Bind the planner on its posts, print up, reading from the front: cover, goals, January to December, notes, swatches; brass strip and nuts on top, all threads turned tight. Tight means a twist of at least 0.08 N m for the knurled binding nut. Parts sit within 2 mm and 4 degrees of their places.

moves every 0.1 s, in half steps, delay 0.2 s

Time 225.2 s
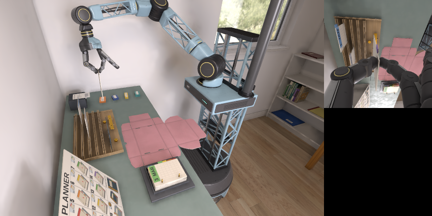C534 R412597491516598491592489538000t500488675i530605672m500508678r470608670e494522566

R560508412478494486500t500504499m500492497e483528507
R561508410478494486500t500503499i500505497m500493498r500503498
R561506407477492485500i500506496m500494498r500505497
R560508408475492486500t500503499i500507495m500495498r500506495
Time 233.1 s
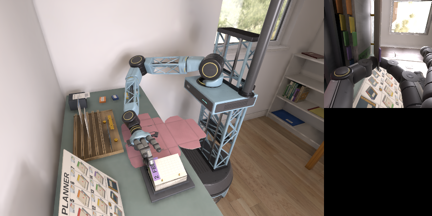C534 R492660381542519411504402482000t500489675i530595676m500508678r470595676e463610552

hold
hold
hold
Rt500517492m500473486r500499501
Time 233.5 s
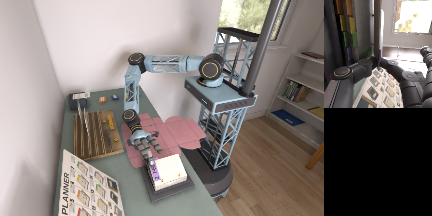C534 R492660381542522412506402479000t500489675i530595676m500508678r470595676e462606551

R501500502t500512495i500499501m500481491r500498501
R504500502t500509496m500486493
R510500503t500506497m500489495
R519500506t500505498m500492497
R530500511t500504499i500502499m500493498r500503498e502498506
R535498512t500503499i500506497m500495498r500507497
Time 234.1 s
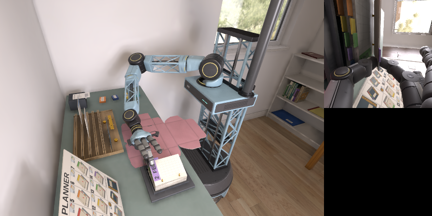C534 R493660381541522412506402479000t500488675i530594677m500509678r470593677e463606552

R530498511t500502499i500510495m500495498r500510495
R520498508t500502499i500512494m500496498r500511494
Ri500511493r500511494
Ri500509494m500497499r500510494
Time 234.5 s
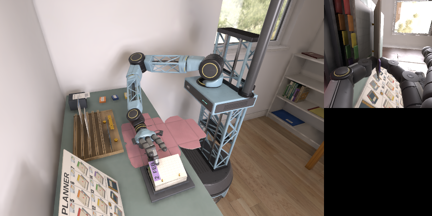C534 R498660383542522412506402479000t500488676i530600674m500509679r470600674e463606553

Rt500502500i500508495r500508495
Rt500501499i500504497m500498499r500504497
Rt500501500i500498501m500499500r500499501
R500498503t500499500i500494503m500500499r500496503
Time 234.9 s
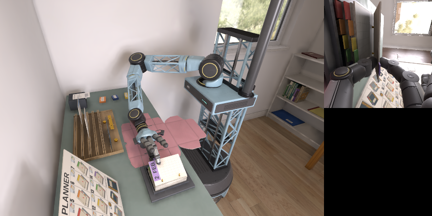C534 R499660384542522412506402479000t500487676i530613666m500510679r470612667e463606553

R498496504i500496503m500501500r500496503
R495494511t500499500
R488496528t500499500m500501500
R483494544500498503500t500497500m500503500
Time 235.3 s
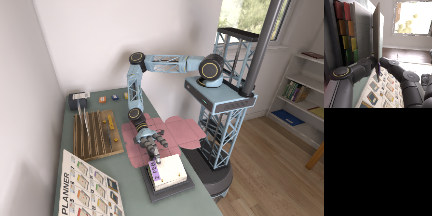C534 R499659384542522412506402479001t500486676i530609668m500511679r470611668e463606554

R485474540501492509500
R490452527505484514500
R492432516508478521500e494380482
R489424515509474526500i500506496m500501500r500505496
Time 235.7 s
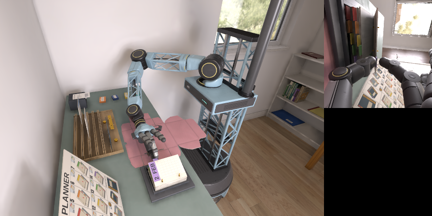C534 R496657392543523413509403479006t500484676i530609669m500513679r470610669e465600560

R478430524509474526500t500501500i500511492r500510493
R465440530509474526500i500512491r500511491
R448452545507474527500i500509493r500509493
R436460555507474524500i500506495r500506495
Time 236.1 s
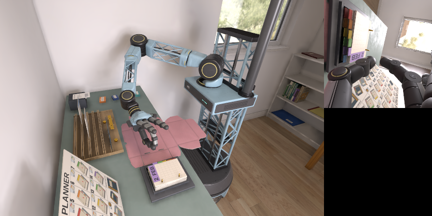C534 R493643396552536422529407476008t500483676i530614666m500514679r470614665e465574556

R427472562507474524500
R422480563507476524500i500501499r500501499
R421486564508476521500i500502498
R420488567508478521500r500501499
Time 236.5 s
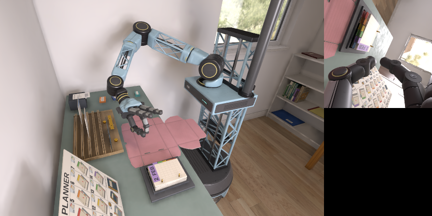C534 R479634410557552436552417479007t500484676i530623659m500514679r470624658e471554557

R419490568508478521500r500502498
R419488568508478521500
R420490567509478523500
R420490567509478523500
